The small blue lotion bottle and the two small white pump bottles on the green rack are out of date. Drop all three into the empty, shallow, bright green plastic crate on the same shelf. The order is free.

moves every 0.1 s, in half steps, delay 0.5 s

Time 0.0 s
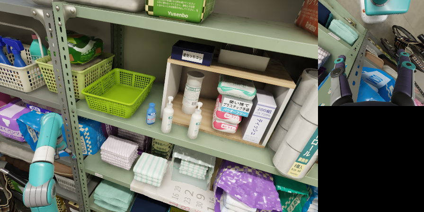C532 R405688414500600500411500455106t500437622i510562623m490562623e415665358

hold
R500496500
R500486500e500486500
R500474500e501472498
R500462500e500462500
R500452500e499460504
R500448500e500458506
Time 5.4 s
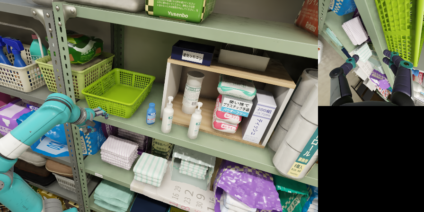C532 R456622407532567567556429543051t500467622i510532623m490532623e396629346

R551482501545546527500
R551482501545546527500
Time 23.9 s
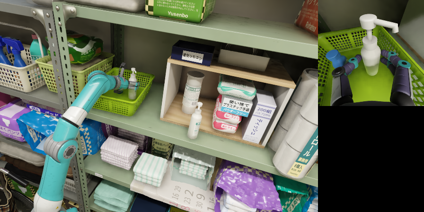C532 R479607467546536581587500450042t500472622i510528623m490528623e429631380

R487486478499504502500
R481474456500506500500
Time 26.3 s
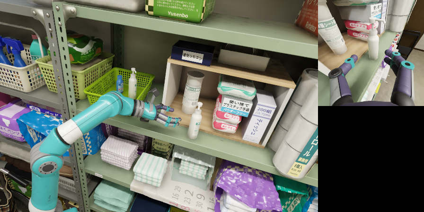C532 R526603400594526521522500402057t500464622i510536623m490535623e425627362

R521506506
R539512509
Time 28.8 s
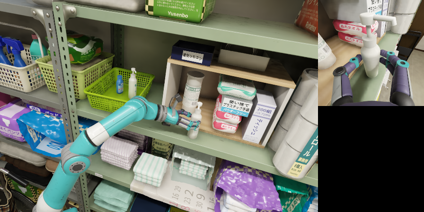C532 R545608403595526519520500402035t500475622i510524623m490524623e444633370

R441452509502488494500
R425452515502484494500
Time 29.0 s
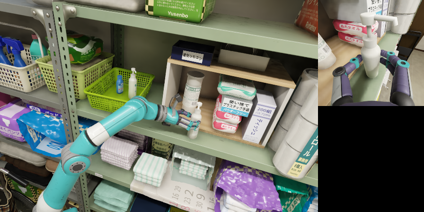C532 R545608404595526519520500402033t500476621i510524623m490524623e444633370

R416454522501482496500
R412454527500480496500
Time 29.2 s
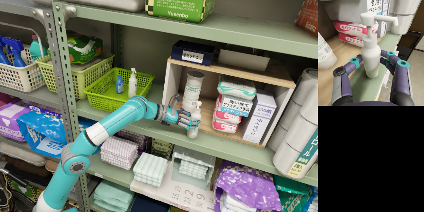C532 R544607403595525520521500402033t500476621i510524623m490524623e444633370

R412458532500478496500
R413462534501478496500
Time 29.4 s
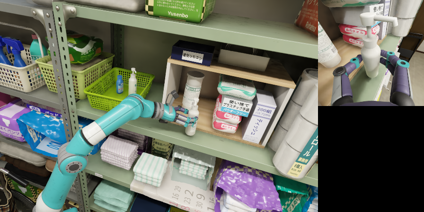C532 R541603404594523524524500403033t500476622i510524623m490524623e441632369

R415466539501478496500
R418468545501476496500
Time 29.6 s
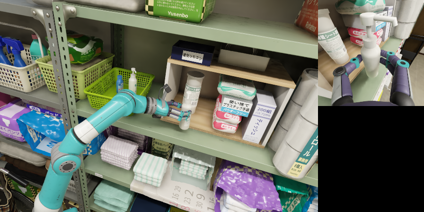C532 R533598405593521529529501404033t500476622i510524623m490523623e436630367

R422472549503476499500
R428476551503476499500
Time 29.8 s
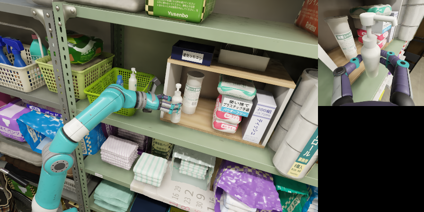C532 R523592408591519536536500407033t500476622i510524623m490523623e431628365

R438482548501478498500
R450488540501480498500
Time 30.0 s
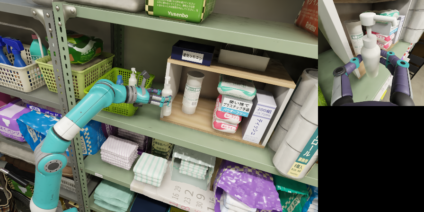C532 R513588412589518543544500410033t500476622i510524623m490523623e426627364

R464494531500486500500
R475496520500490500500
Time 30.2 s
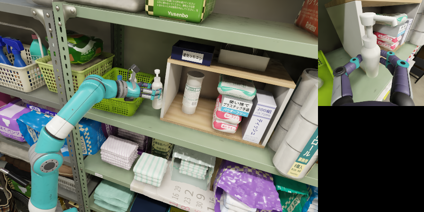C532 R504585417585516550551500414033t500476622i510524623m490523623e424627363

R487498512
hold
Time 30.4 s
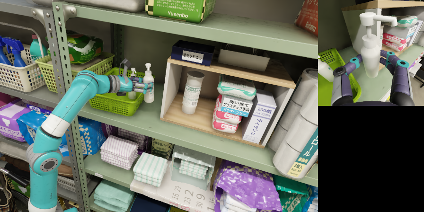C532 R496582423580515558558500419033t500476622i510524623m490523623e423627364

R499500502
hold
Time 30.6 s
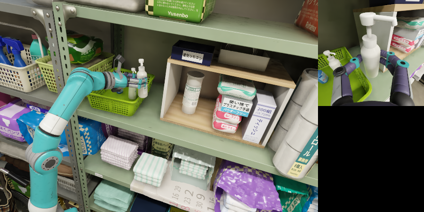C532 R490581427576515563564500423033t500476622i510524623m490523623e422627364

hold
R491500505500496500500
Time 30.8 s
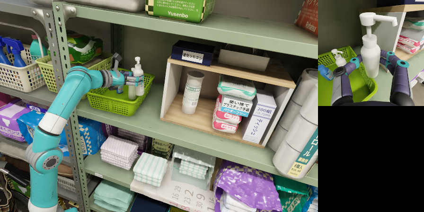C532 R488580430574515566567500426033t500476622i510524623m490523623e422627365

R481502516500492500500
R467504530499488502500
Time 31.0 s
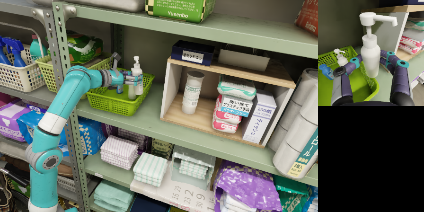C532 R487580430573515567567500426033t500476622i510524623m490523623e422627365

R455510542497482503500
R444520555494476504500
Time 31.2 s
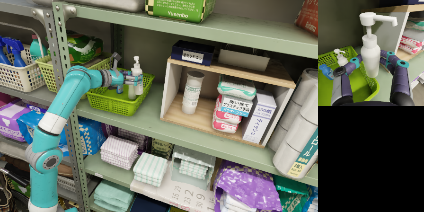C532 R487580431573515567567500426033t500476622i510524623m490523623e422627365

R436530563491474505500
R435538565490474504500
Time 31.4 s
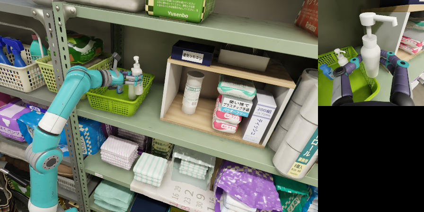C532 R486580431572515567568500427033t500476622i510524623m490523623e422627365

R439544566488474504500
R449546564488476504500
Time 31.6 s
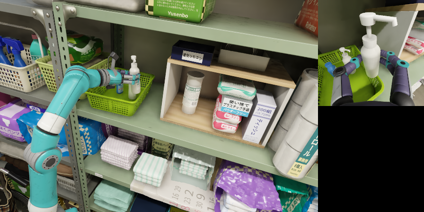C532 R483581434569515570571500430033t500476622i510524623m490523623e421627365

R459548559488478504500
R474548550487482506500
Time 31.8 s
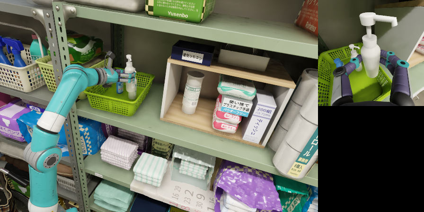C532 R477583440563518575577499436033t500476622i510524623m490523623e421627365

R484546541488486508500
R494540532491492507500
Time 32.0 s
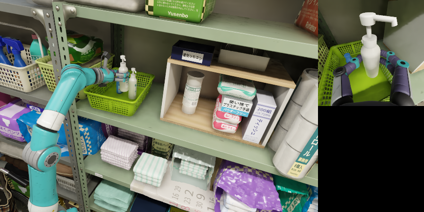C532 R470587447556522580582498443033t500476622i510524623m490523623e420627366

R502534522493494508500
R504524512495496507500
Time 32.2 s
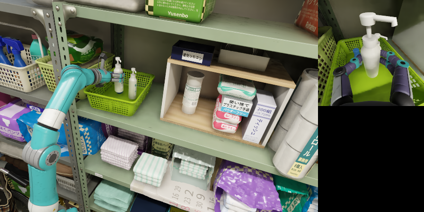C532 R464592454548526584587497451033t500476622i510524623m490523623e420627367

R504514506
R501506503499500502500
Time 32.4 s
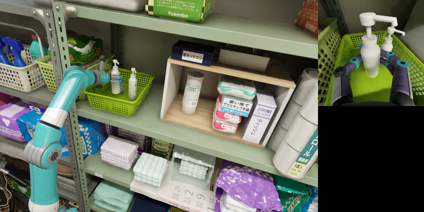C532 R460598460542531585590496457033t500476622i510524623m490523623e420627369

hold
hold
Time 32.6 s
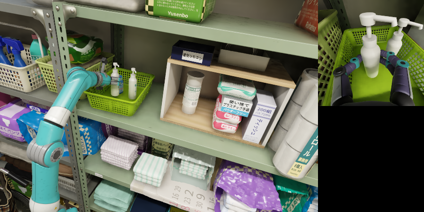C532 R460602464538536585592497460033t500476622i510524623m490523623e421628371

R500500500t500512497i500491498m500491498
Rt500504499i500497499m500497499
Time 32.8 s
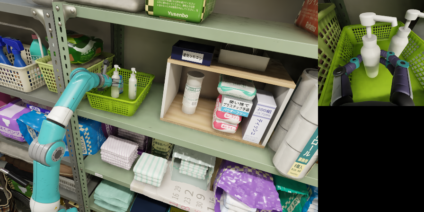C532 R460605465535538585592499462033t500476622i510524623m490523623e421628372

Rt500499500i500501500m500501500
Rt500498500i500502500m500502500
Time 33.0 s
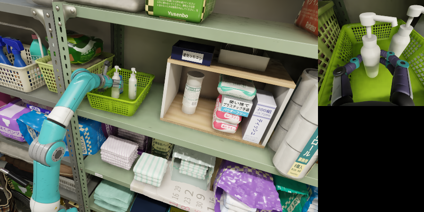C532 R460606466535539585592500462033t500476622i510524623m490523623e421628372

Rt500497500i500503500m500503500
Rt500496500i500504500m500504500
Rt500490500i500510500m500510500
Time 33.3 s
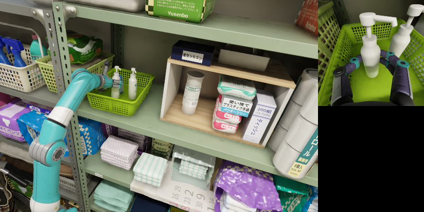C532 R460606466535539585592500462033t500476622i510524623m490523623e421628372

hold
hold
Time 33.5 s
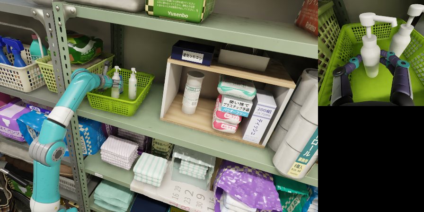C532 R460606466535539585592500462036t500474622i510525623m490524623e421628372

hold
R498500499
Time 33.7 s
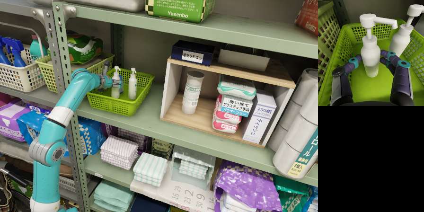C532 R460606466535539585592500462039t500473622i510526623m490526623e421628372

R497494490499502502500
R494488478499502504500
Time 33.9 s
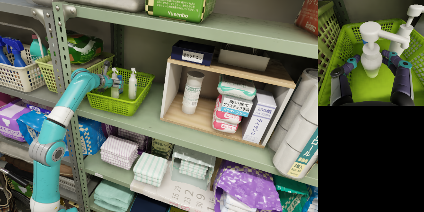C532 R460606466535539585592500462049t500468622i510531623m490531623e421628372

R486480460500502506500
R478472442500504506500
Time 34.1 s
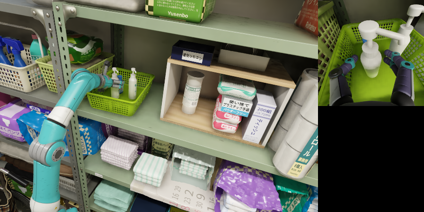C532 R460606466535539585592500462056t500464622i510535623m490534623e421628372

R468466425501504503500
R463466414501502496500
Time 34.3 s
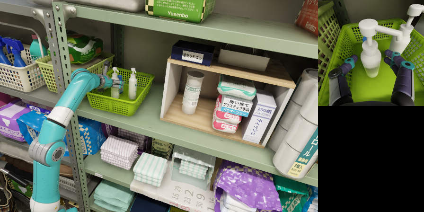C532 R460606465535539585592500462057t500464622i510535623m490535623e421628372

R461470409503500493500
R460474406503500493500
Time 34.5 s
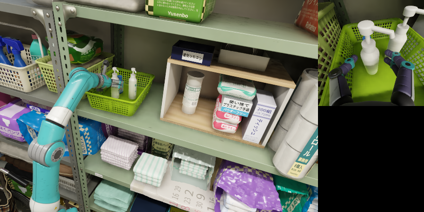C532 R459605462535540585592501461057t500464622i510535623m490535623e421628371

R458480406503500493500
R460484406504498495500
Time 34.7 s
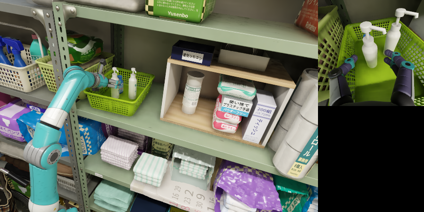C532 R456601455536540584591503459057t500464622i510535623m490535623e420627368

R463488410505498498500
R467490416507498499500
